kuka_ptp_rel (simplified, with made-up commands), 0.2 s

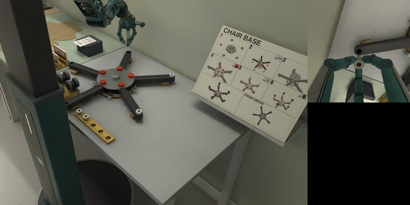R joints -35 34 55 -28 -60 -134, 548 271 890, 0 0 -100, -100 7 0, 19, tips 0 -17 152, 15 9 152, -17 10 151. Torso joints 784. Base. Camera -430 -895 1640, 57 55 -61, 71 -70 4

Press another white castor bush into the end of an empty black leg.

PTP_REL {A1 0.79, A2 1.00, A3 -3.14, A4 0.62, A5 1.40, A6 -0.22}
GRIP(4.7)
SET_thumb({thumb_x 0.0, thumb_y -1.1, thumb_z 0.5})
